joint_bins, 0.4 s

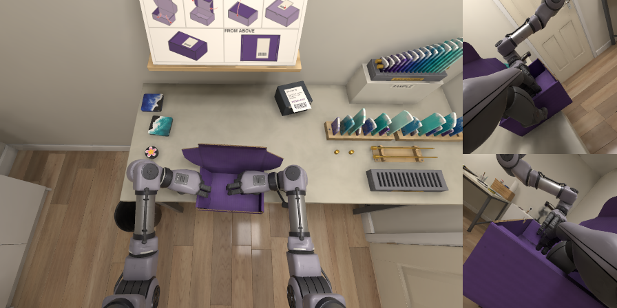R joints 1 -5 92 64 -93 -88, 371 -22 874, -1 53 -85, -3 85 53, 37, tips 17 24 120, 23 76 126, 5 76 125, -11 40 66, -27 38 59. L joints 1 1 105 55 -104 -81, 363 118 896, -3 -26 -97, 11 96 -26, 23, tips 15 -35 122, 23 -73 126, 5 -73 125, -11 -41 62, -27 -38 56. Torso joints 574. Base. Head 0 69. Camera 217 0 1662, 36 0 -93, 0 -100 0

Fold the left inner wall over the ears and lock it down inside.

129 128 132 127 127 130 149 128 128 128 128 128 128 128 128 128 128 128 128 128 128 128 129 127 128 127 128 128 2 128 122 126 127 132 127 128 132 127 128 128 127 128 128 128 128 128 128 128 128 128
